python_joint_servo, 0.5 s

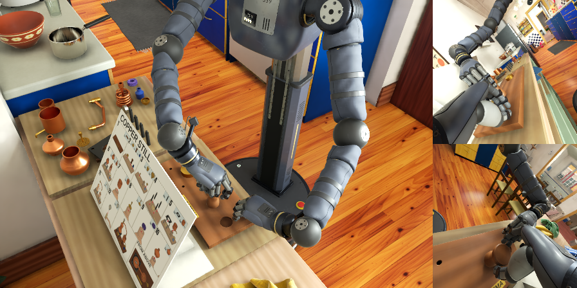R joints 65 -10 -85 40 104 -63 -73, 509 164 896, -1 0 -100, -37 93 0, 50, tips 15 14 124, 23 79 126, 6 79 125, -10 40 66, -22 39 59. L joints 23 32 -13 55 101 -93 -105, 478 266 844, 1 -50 -87, 0 87 -50, 1, tips 16 -41 124, 21 -56 125, 4 -56 126, -12 -57 122, -27 -59 109. Torso joints 795. Base. Camera 1017 637 1758, -53 -48 -70, -67 74 0
right.servo_j([1.143, -0.167, -1.481, 0.704, 1.812, -1.102, -1.276])
right.gripper.move(0.050)
right.move_thumb(0.015, 0.014, 0.124)
right.move_index(0.023, 0.079, 0.126)
right.move_middle(0.006, 0.079, 0.125)
right.move_ring(-0.010, 0.040, 0.066)
right.move_little(-0.022, 0.039, 0.059)
left.servo_j([0.410, 0.561, -0.230, 0.953, 1.768, -1.615, -1.841])
left.gripper.move(0.001)
left.move_thumb(0.016, -0.041, 0.124)
left.move_index(0.021, -0.056, 0.125)
left.move_middle(0.004, -0.056, 0.126)
left.move_ring(-0.012, -0.057, 0.122)
left.move_little(-0.027, -0.059, 0.109)
torso.move(0.795)
base.move(0.000, 0.000, 0.000)

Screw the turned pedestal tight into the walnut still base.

right.servo_j([1.138, -0.102, -1.506, 0.838, 1.749, -0.982, -1.056])
right.gripper.move(0.039)
right.move_thumb(0.015, 0.015, 0.125)
right.move_index(0.023, 0.069, 0.126)
right.move_middle(0.006, 0.071, 0.125)
right.move_ring(-0.010, 0.040, 0.065)
right.move_little(-0.022, 0.039, 0.060)
left.servo_j([0.416, 0.548, -0.240, 0.913, 1.756, -1.612, -1.868])
left.gripper.move(0.029)
left.move_thumb(0.013, -0.012, 0.126)
left.move_ring(-0.013, -0.057, 0.122)
torso.move(0.794)
